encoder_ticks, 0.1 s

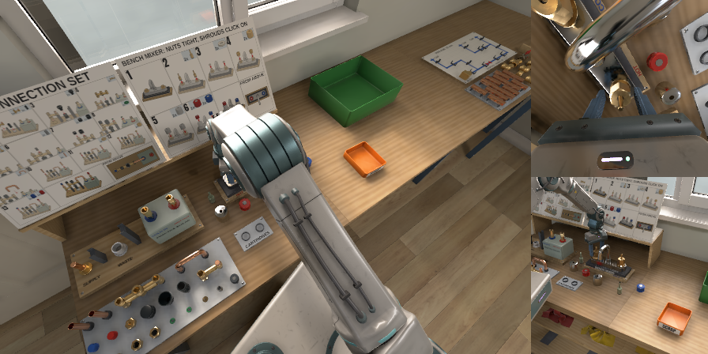R joints -80 58 -11 77 14 46 107, 243 591 84, 0 1 -100, -69 -72 0, 52. Torso joints 589. Base. Head 41 58. Camera -25 196 798, 40 35 -85, 66 -75 0
1143,2706,1918,2925,2206,2571,3270,52,589,0,0,2048,2516,2707

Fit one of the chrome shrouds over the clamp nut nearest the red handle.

1145,2698,1922,2929,2199,2574,3252,52,589,0,0,2048,2515,2707
